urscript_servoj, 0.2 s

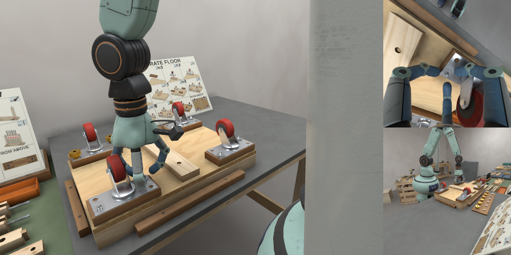R joints -26 20 132 -9 21 -59, 301 155 79, 0 0 -100, -7 100 0, 31, tips 0 -24 133, 21 12 132, -20 12 132. Torso joints 277. Base. Camera -81 286 352, 76 -53 -39, -59 -81 -5
servoj([-0.4498, 0.3463, 2.3077, -0.1655, 0.3728, -1.0384])
rq_move(200)
set_thumb([0.000, -0.024, 0.133])
set_index([0.021, 0.012, 0.132])
set_middle([-0.020, 0.012, 0.132])
set_torso([0.277])
set_base([0.000, 0.000, 0.0000])

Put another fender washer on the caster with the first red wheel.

servoj([-0.4512, 0.2876, 2.2931, -0.1399, 0.4456, -1.0647])
set_index([0.021, 0.011, 0.132])
set_middle([-0.020, 0.011, 0.132])
